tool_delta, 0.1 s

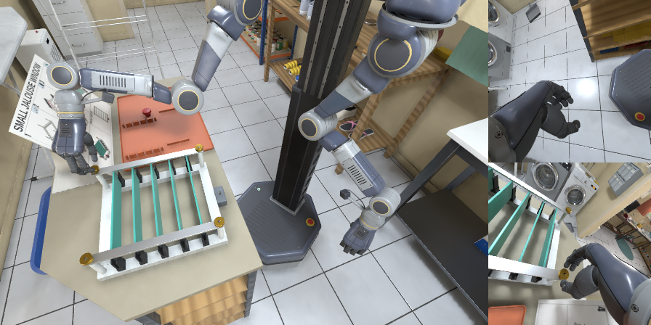R -432 548 451, -1 100 1, -1 1 -100, 25, tips 15 26 124, 24 66 125, 7 67 125, -10 43 56, -22 41 51. L 391 841 364, 26 91 33, 56 -42 71, 38, tips 15 -20 124, 21 -73 125, 4 -74 125, -12 -74 122, -28 -76 110. Base. Camera 1547, 1 77 64, 100 -1 0

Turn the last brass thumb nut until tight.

R498497495517497467502t500499500i500502500m500501500r500498506l500499505 L500500500500500500501t500500500i500500501m500500500r500500500l500500500 B500500500
